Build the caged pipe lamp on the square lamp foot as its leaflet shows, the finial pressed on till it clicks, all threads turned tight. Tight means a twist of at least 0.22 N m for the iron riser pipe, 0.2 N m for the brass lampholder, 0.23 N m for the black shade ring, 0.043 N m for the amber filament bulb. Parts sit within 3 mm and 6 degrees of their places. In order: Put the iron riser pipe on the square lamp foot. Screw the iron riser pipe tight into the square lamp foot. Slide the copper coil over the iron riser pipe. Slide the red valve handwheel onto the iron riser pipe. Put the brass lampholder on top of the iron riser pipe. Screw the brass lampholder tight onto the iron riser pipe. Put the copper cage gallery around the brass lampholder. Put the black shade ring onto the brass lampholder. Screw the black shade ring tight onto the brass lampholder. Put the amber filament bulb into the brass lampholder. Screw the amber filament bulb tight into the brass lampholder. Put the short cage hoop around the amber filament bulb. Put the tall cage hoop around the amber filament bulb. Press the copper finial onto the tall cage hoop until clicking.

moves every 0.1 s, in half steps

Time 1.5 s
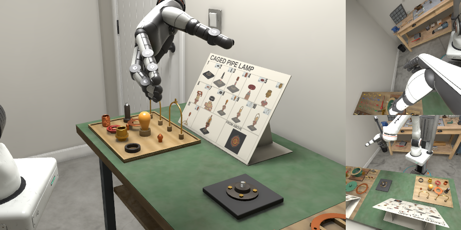C520 R512539423556539427417535455136t521485675i530648677m506649678r482650673l460647646e404495460

R499498498
Ri499500500m500498500
Ri497500500m500473498r500485502l500497502
Ri494500500m501437479r501441491l502469509
Ri493500499m502423446r502416458l509424494
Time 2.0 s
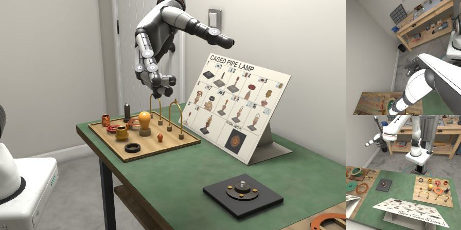C520 R512539423556539427417534455127t521485675i527648677m506617674r482626674l461638650e405495460

Rm503445439r503430424l510414454
Rm502477457r501468434l506445436
Rm501495484r501494466l501486452
Rm500499491r501500492l500501478
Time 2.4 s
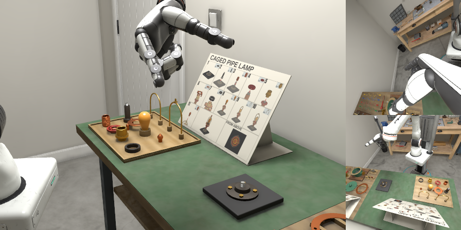C520 R512539423556539427417535455097t521484675i522643678m509562612r485556596l469554594e405495460

Rm500500493r501501498l501500494
R497504499m500500495l501500497
R497516499l501501498e500516500
R499532498r500500499l501501498e500534500
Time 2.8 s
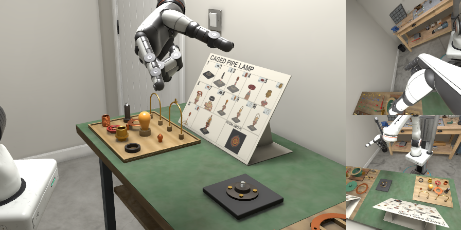C520 R512541423556539427417535455097t521484675i522643678m509562606r486557594l470555587e405496460

R499546498e500544500
R499552498l500500499e500542500
R499546498e500540500
R499538498e500540500
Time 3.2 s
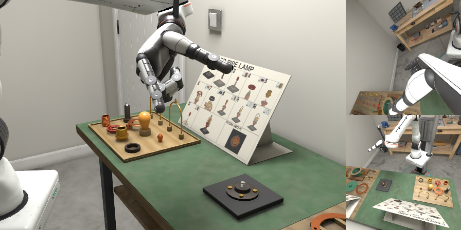C520 R512552423556539427417534455097t521484675i522643678m509562606r486557594l469555585e405505460

R497536499e500540500
R497538499e500540500
R499538498e500540500
R499538498e500542500
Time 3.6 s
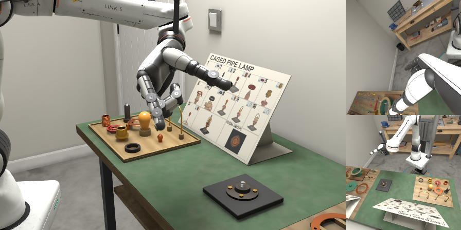C520 R512561423556539427417534455097t521484675i522643678m509562606r486557594l469555585e405514460

R499528498e497542499
R497514499e497528499
hold
hold
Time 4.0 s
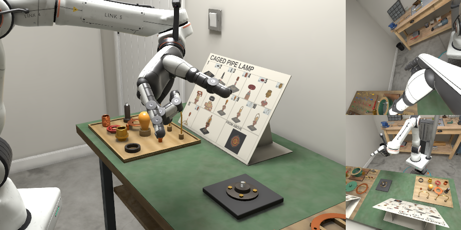C520 R512564423556539427417535455097t521484675i522643678m509562606r486557594l469555585e404520460

R499500498
hold
Rt500501500i500501500
R492498510501494502500t500506501i500495500
R486496526503486505500t500511501i500490500
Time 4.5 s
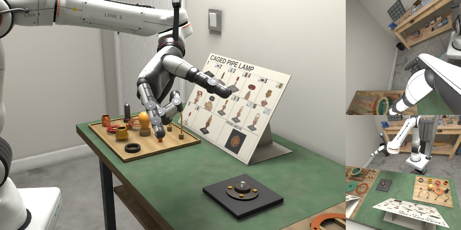C520 R511564424557540428418534454094t522487676i522642678m509562606r486557594l469555585e403520460

R478500546504478509500t500515501i500488500
R471506561506472513500t500513501i500489500
R468510570507468514500t499512500i499488500
R469512572509468516500t500512500i500489500
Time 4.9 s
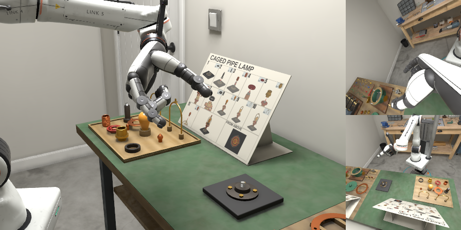C520 R507565435565546439424530442072t522502677i522628678m509562606r486557594l469555585e393518457

R471512574507466517500t500510500i500489500
R469512572506466515500t500511500i500489500
R469512572506466515500t500510500i500489500
R471514574505466518500t500509500i500488500
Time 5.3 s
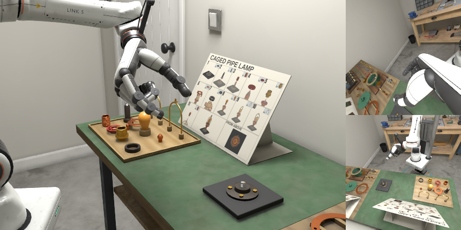C520 R501569455572557461440524424048t521517677i522611678m509562606r486557594l469555585e385518453

R472514573505468518500t500510500i500488500
R473514574504468517500t500510500i500494500
R473516574502466518500t500510500i500495500
R473514574502466518500t500500499i500496499
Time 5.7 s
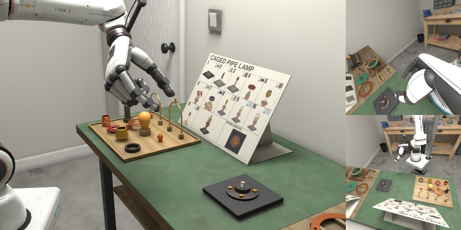C520 R495573473571567480457519412031t521529677i522602678m509562605r486557594l469555585e382518450

R473514577502466518500t501507499i501487498m500500497r500500498l501501498
R474514579501464516500t500503500i499499500m500501500r500500501l501500500
R476516577501466516500m500500501r500500501
R474516579500466517500r500500501l500500501
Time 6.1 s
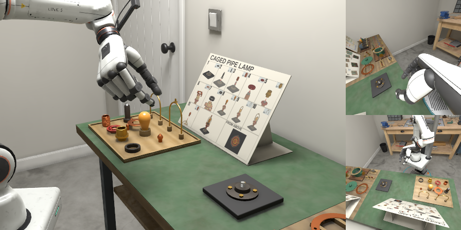C520 R489576489566575495476515404024t522533676i522596678m509562604r486557593l470555584e382518449

R475516583498464518500t500501500
R476514582498464518500
R477514579500466517500
R475516580497466517500
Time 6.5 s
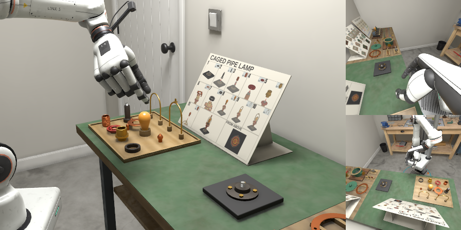C520 R483580508555583509499511401025t522534677i521599678m509562606r486557594l470556585e385518451

R476516582496466515500
R476516582496466515500
R474516586494464516500
R474518586494464516500
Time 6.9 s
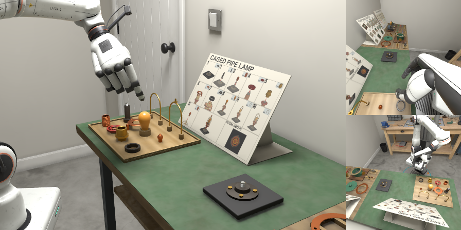C520 R476585529540590517526507404024t522534677i521599678m509562606r486557594l470556585e389518458

R476518585494466516500
R477516586493466515500
R475518587492466513500
R475520587492466513500
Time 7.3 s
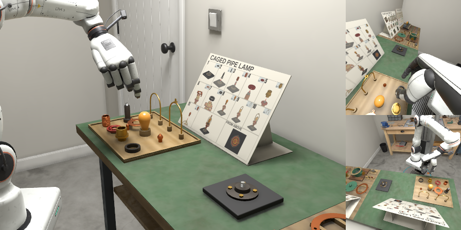C520 R470589548525595518548504412024t522534677i521599678m509562606r486557594l470556585e393519468

R475520587492466513500
R476520589491466511500
R476522592489466512500
R475522590490466510500
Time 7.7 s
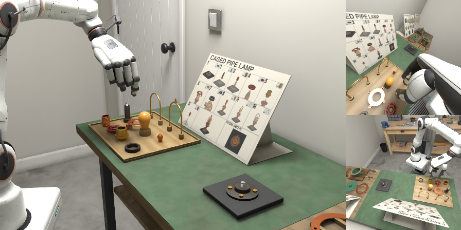C520 R464594568511598513568502426024t522534677i521599678m509562606r486557594l470556585e396523482

R473524591490466510500
R473526591488466508500
R475532590488468508500
R475536587489468505500
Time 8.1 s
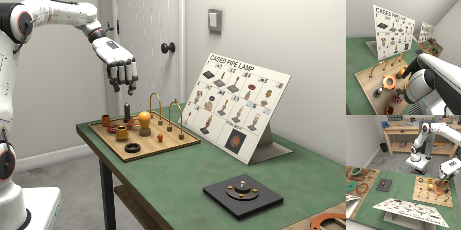C520 R457600587502600504584500445024t522534677i521599678m509562606r486557594l470556585e398530498

R481540564493476505500
R491540533497488502500
R500528507
R503514501
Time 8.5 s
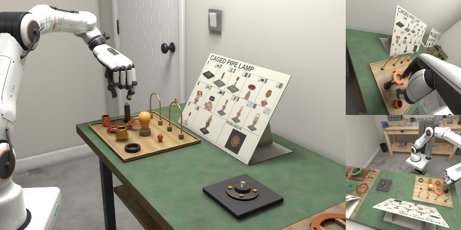C520 R454609596500600498589499455024t522534677i521599678m509562606r486557594l470556585e398535506

R502504499
hold
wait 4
R501498497
hold
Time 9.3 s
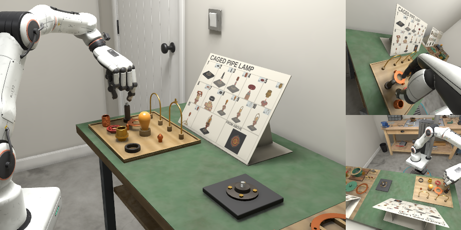C520 R454609596500600500589500455024t522534677i521599678m509562606r486557594l470556585e399535506

hold
R508504502501498502500
R516510509
R515522511
R510532510
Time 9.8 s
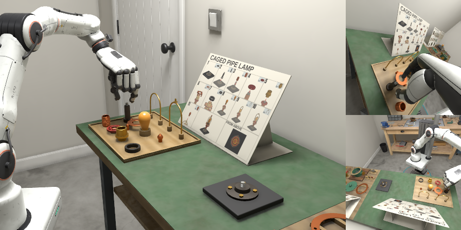C520 R457612598499600500590501456024t522534677i521599678m509562606r486557594l470556585e400537508

R506536508
R503536505
R501530502
R500522500
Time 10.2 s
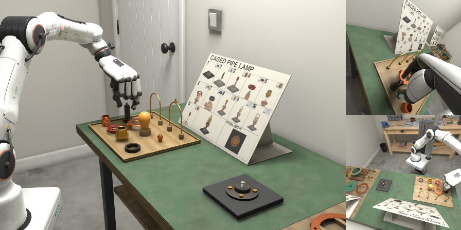C520 R458620600499600500590500456024t522534677i521599678m509562606r486557594l470556585e401539510

R500518500
R500512500
R501506497
hold
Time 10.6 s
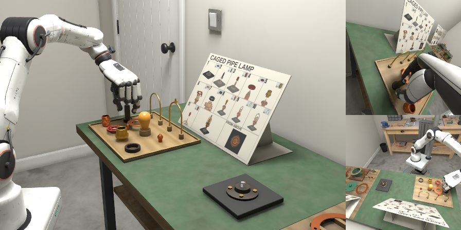C520 R458623600499600500590501456024t522534677i521599678m509562606r486557594l470556585e401539511

hold
hold
Rt500503500i500497500
Rt500505500i500494500
hold
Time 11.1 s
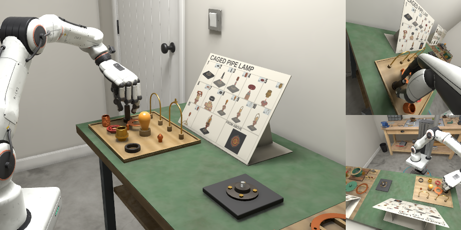C520 R458623600499600500590501456019t522538677i522595678m509561605r486557594l470556585e401539511

Rt500504500i500494500
Rt499504500i500494500
Rt499504500i500494500
Rt499504500i500494500
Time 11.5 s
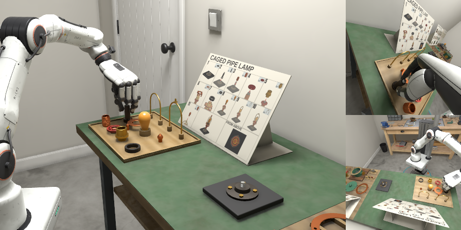C520 R458623600499600500590501456011t521542677i522588679m509561605r486557594l470556585e401539511

Rt500504500i500494500
Rt500504500i500493500
Rt500504500i500499499
Rt500502499i501495498
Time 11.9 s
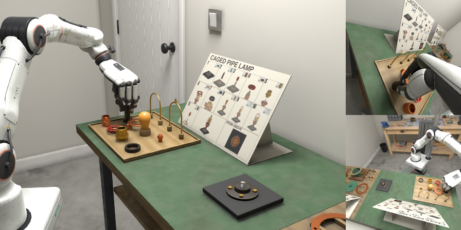C520 R458623600499600500590501456007t521545677i522585679m509562606r486557594l470556585e401539511

Rt501508498i502490497m500500497r500500497l501500497
Rt501513496i502484495m500499495r500500496l501500496
Rt501515496i502484495r500500496l501501496
Rm500500495r500500496l501501496
